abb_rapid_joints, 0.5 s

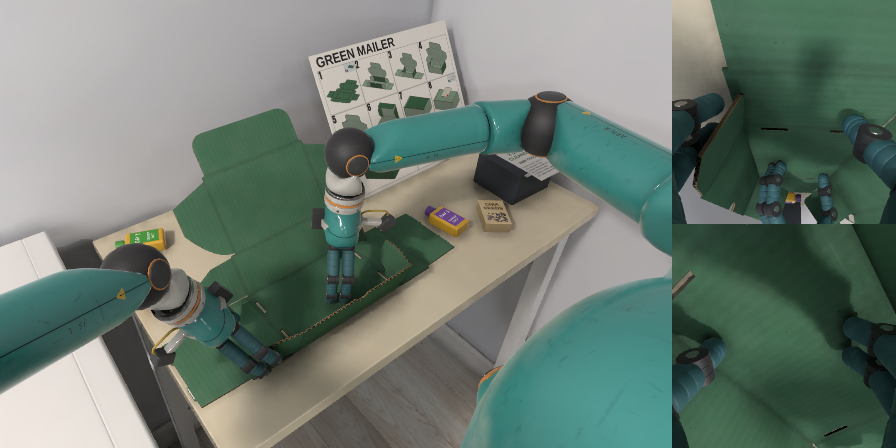R joints 100 49 -71 97 -96 83 104, 520 -75 20, 3 7 -100, -83 56 2, 84, tips 0 -51 146, 12 50 147, -12 50 146. L joints 111 73 -97 110 -66 43 47, 482 113 32, 0 -50 -86, 100 0 0, 84, tips 0 51 145, 12 -50 147, -12 -51 147. Torso joints 384. Base. Camera 62 297 617, 60 -49 -64, -62 -78 2
T_ROB_R: MoveAbsJ [100.3,49.5,-71.1,96.9,-95.8,83.0,103.5], vmax, fine, tool0;
T_ROB_R: g_MoveTo 83.5;
T_ROB_R: Set_thumb [0.0,-50.7,145.5];
T_ROB_R: Set_index [11.5,49.5,146.8];
T_ROB_R: Set_middle [-11.5,50.4,146.3];
T_ROB_L: MoveAbsJ [111.2,73.5,-97.1,110.3,-66.3,42.7,47.5], vmax, fine, tool0;
T_ROB_L: g_MoveTo 84.2;
T_ROB_L: Set_thumb [0.0,50.9,145.2];
T_ROB_L: Set_index [11.5,-49.5,146.7];
T_ROB_L: Set_middle [-11.5,-51.2,146.5];
Set_torso [384.2];
Set_base [0.0,0.0,0.0];

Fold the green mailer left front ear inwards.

T_ROB_R: MoveAbsJ [99.1,49.2,-71.2,95.3,-95.0,82.0,101.5], vmax, fine, tool0;
T_ROB_R: g_MoveTo 87.2;
T_ROB_R: Set_thumb [0.0,-53.4,146.0];
T_ROB_R: Set_index [11.5,50.1,147.1];
T_ROB_R: Set_middle [-11.5,51.1,146.8];
T_ROB_L: MoveAbsJ [114.2,63.4,-97.5,101.1,-67.0,46.0,51.4], vmax, fine, tool0;
T_ROB_L: g_MoveTo 83.5;
T_ROB_L: Set_thumb [0.0,51.0,145.1];
T_ROB_L: Set_middle [-11.5,-48.5,146.4];
